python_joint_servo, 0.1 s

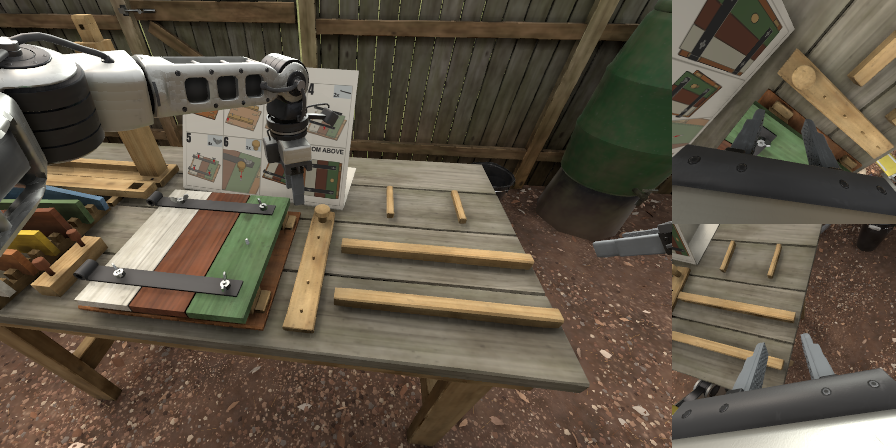R joints 31 73 -20 120 -100 70 6, 459 -295 161, 53 31 -79, 50 -86 -1, 44. L joints 98 26 -107 62 -78 82 -24, 572 199 95, 0 1 -100, -84 -54 -1, 50. Torso joints 315. Base. Head 12 42. Camera 122 18 435, 73 16 -67, 21 -98 0
right.servo_j([0.543, 1.275, -0.342, 2.087, -1.750, 1.219, 0.103])
right.gripper.move(0.044)
left.servo_j([1.708, 0.460, -1.866, 1.077, -1.360, 1.434, -0.412])
left.gripper.move(0.050)
torso.move(0.315)
base.move(0.000, 0.000, 0.000)
head.move(0.211, 0.734)

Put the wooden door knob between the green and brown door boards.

left.servo_j([1.703, 0.414, -1.872, 1.039, -1.345, 1.432, -0.057])
